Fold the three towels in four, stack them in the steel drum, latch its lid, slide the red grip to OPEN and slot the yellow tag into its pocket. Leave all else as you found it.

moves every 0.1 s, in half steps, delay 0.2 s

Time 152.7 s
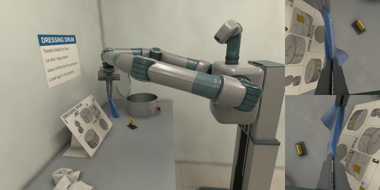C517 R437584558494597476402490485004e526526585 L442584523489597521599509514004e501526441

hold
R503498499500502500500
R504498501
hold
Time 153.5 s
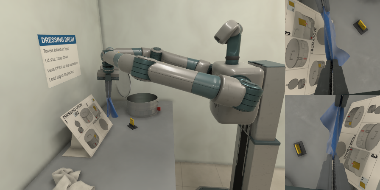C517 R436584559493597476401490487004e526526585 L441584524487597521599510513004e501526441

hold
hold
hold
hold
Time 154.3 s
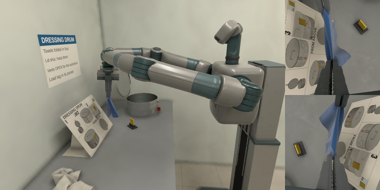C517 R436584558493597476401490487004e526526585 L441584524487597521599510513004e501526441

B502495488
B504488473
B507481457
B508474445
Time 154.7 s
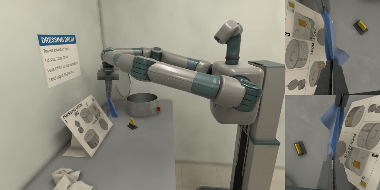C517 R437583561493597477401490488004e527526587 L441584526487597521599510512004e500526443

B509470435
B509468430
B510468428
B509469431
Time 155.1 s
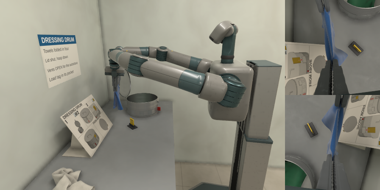C517 R453584607489597478401490506004e550526620 L451584572492597523599510494004e494526484

B508472437
B507477448
B506483461
B503490477
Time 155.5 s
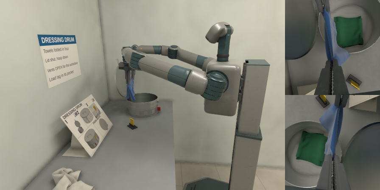C517 R480584652484597480404489525004e576526644 L472584618496597524596510475004e496526521

hold
hold
hold
hold
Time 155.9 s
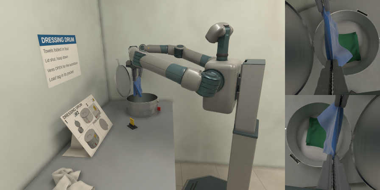C517 R490584663483597481405489531004e582526648 L479584630497597524595510469004e497526528

hold
hold
hold
hold
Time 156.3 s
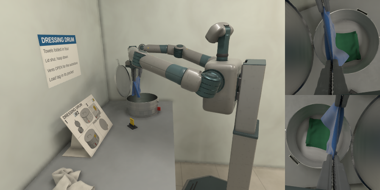C517 R490584663483597482405490531004e582526648 L479584629497597524595510469004e498526529

hold
hold
hold
hold
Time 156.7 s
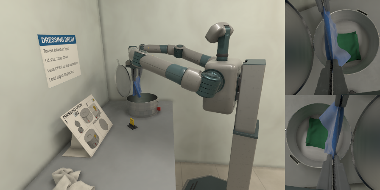C517 R490584663483597482405490531004e582526648 L479584629497597524595510469004e497526529

hold
hold
hold
hold
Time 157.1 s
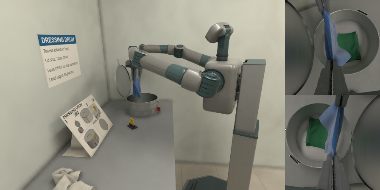C517 R490584663483597482405490531004e582526648 L479584629497597524595510469004e497526529

hold
hold
hold
hold
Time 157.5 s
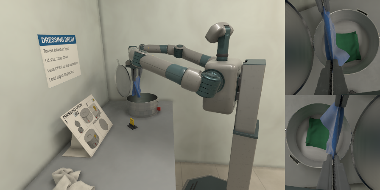C517 R490584663483597482405490531004e582526648 L479584629497597524595510469004e497526529

hold
hold
hold
hold
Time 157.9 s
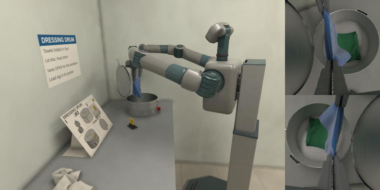C517 R490584663483597482405490531004e582526648 L479584629497597524595510469004e497526529

R534524485499500497500 L533524483499500497500
R567552472501500496500 L567552472498500496500
R594576464500498493500 L592576463497498493500
R600582461497498493500 L601582464497498493500
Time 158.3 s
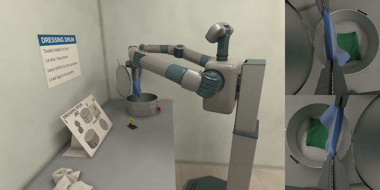C517 R492586662484597482405490531004e587526652 L481586628498597524595510470004e496527527

R597588464496498492500 L598588465498498492500
R590596466497500491500e562536541 L590596466497500491500
R583604469497500491500e550538533 L582604468498500489500
R572608471497500491500e535542526 L571606473498500489500
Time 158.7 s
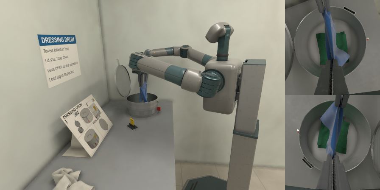C517 R507600656488597481405494530004e602530662 L497600623501597523595506471004e491531522

R544608484e509548516 L543606483
R509600494498500496500 L509602494
R468586508 L467586507499502497500
R437570515 L437570515
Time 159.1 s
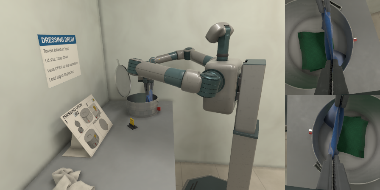C517 R518618653492598479405499530004e606537665 L507618619506597522596501471004e489541522

R421562522 L419562520
R419562520 L419564520
R423566521 L423568521
R429568520 L428568522501500503500
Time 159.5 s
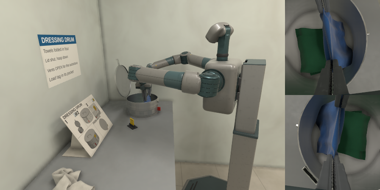C517 R509629655493597478405500530004e597544662 L499629622507597521595500470004e489548523

R432570519502500504500 L432568519501500506500
R436570517504500505500 L434568516502500508500
R438568517504500508500 L440568515503500509500
R444564515504500508500 L442564514503500509500
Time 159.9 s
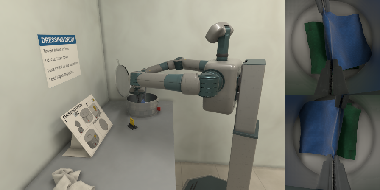C517 R495643660493597478405500530004e580558652 L485643627506597521595500470004e493561529

R460544509504500508500 L459544511
R478524504502500504512 L475524505502498504512
hold
R499490497 L499490497
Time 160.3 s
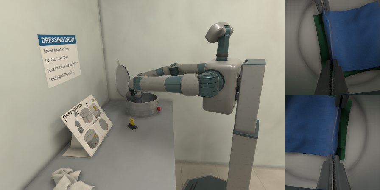C517 R487653662490597479405496530004e571566644 L477652629503597522595504470004e496567533

R503450495 L501450496
R506404494502502501534 L505406496500500500534
R519370493 L516372494
R535360487500500500500e549402545 L533360486
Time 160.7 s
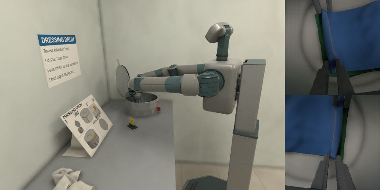C517 R485652663489597480405496530016e569567642 L475652629502597523595505470016e496567533

R552364484499500497500 L548362479499500497500e484412477
R563370482497500493500 L554370469497502493540
R563384482496500492500 L537388448496508492540
R556404485496500492500 L511410423494516494520
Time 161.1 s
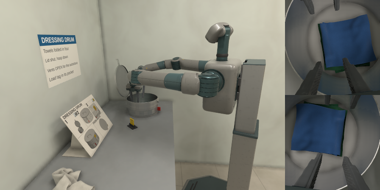C517 R489630662489597480405495530050e579550651 L479630628502597523595505470050e492553529

R538436487 L470444401494522498500
L440476388492528502500
R507488493 L420498382492530504500
R502496497 L413506382492532504500
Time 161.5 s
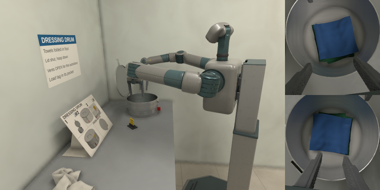C517 R499614660492597479405499530050e587539656 L482614618506598520593502464099e487542519

L413508382492532504500
L413506382491532506500
L413506382491530506500e478504432
L413506382491530506500
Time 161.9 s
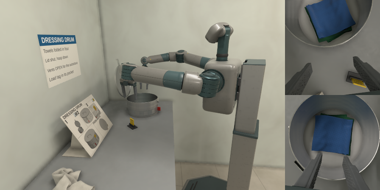C517 R499612659493597478405500530050e588538656 L466615596506599515584503446099e479542501

L413506382491530506500
L413508382491532506500
L412508383493532507500
L412506383493532507500
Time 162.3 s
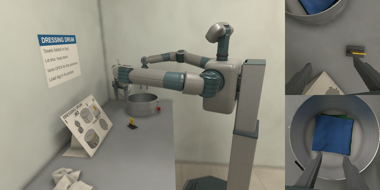C517 R499612659493597478405500530050e588538656 L452616577505599509573503431099e476543488

L412506383493530507500
L412506383491530506500
L412506383491530506500
L417506390492530504500
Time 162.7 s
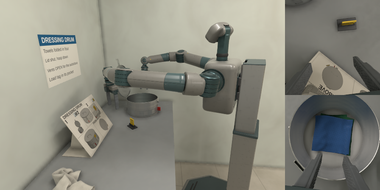C517 R499612659493597478405500530050e588538656 L436617558503600504559502419099e474544477

L442504421495522504500
hold
hold
hold
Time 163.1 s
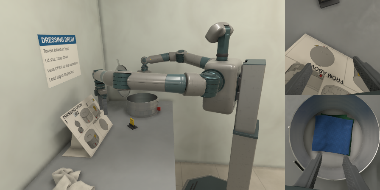C517 R499612659493597478405500530050e588538656 L423619541501600501545500411099e474546471

L503498499
hold
hold
B500500501
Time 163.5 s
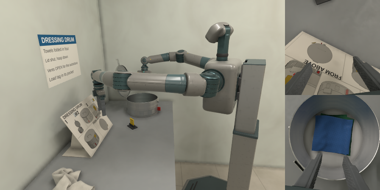C517 R499612659493597478405500530050e588538656 L423619540500600500545500411099e474546471

B498504508
B495511522
B491520538
B488527552
B485532563
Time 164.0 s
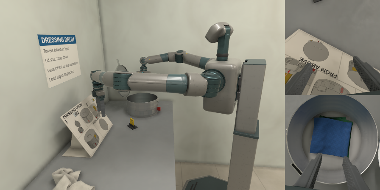C517 R493613652493597477403500526050e579538649 L422618530500600499548499413099e475546457

B484534570
L504496501 B483535572
B484534570
B485531564
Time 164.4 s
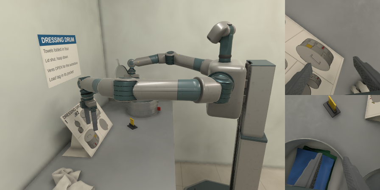C517 R466612607498597477400500507050e550538621 L419619474500600500564500423099e487546412

B487527555
R504500505500500500500 B490521542
B494513527
hold
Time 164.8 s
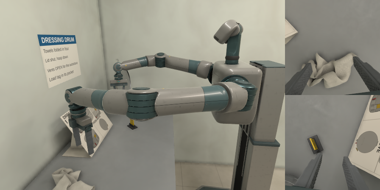C517 R450612562502597478401500490050e531538594 L427619423500600501577500436099e503546378

hold
hold
hold
hold
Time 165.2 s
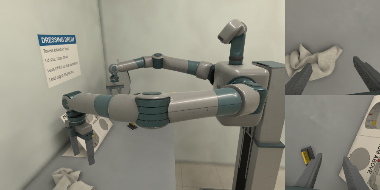C517 R448613556503597478401500487050e529538591 L430619416500600500579500438099e505546375

hold
hold
hold
hold
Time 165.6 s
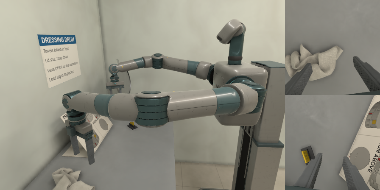C517 R448612555503597478401500486050e529538590 L430619415500600500579500438099e505546374

hold
hold
hold
L512534489500498500460
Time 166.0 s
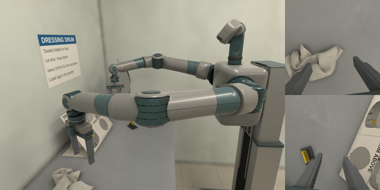C517 R448612556503597478401500487050e529538590 L429619416500600500579500438099e505546374

L521570480501496503460
L529602471501494503460
L528608468502494504473
L531610468
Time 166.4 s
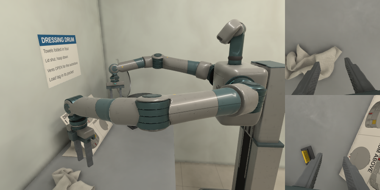C517 R448612556503597478401500487050e529538590 L431626414500600500579500439059e506548372

L531610468502494501500
L532608471502494501500
L526604472501494503500
L519590482
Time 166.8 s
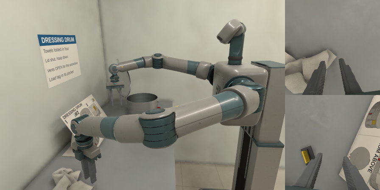C517 R448612555503597478401500487050e529538590 L436647408498600501582502442032e509559364

L508570491
L499542502
L489520509
L491508511
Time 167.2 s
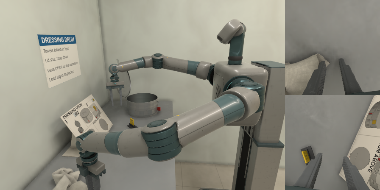C517 R448612555503597478401500487050e529538590 L438659405498600501583503444032e511565363

L494504506
L501506503
L502506501
hold
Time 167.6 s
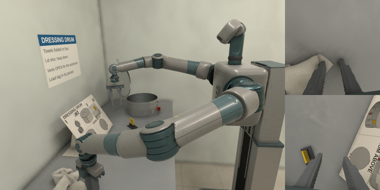C517 R448612555503597478401500487050e529538590 L437662406497600501583503444032e510567365

hold
L502504501500500500468
hold
L503504499
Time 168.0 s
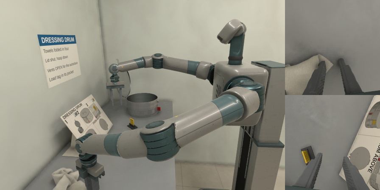C517 R448612555503597478401500487050e529538590 L436662407497600502583503444030e510568365

hold
hold
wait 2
L501482503499500497540e489490517
L494456508498500496540
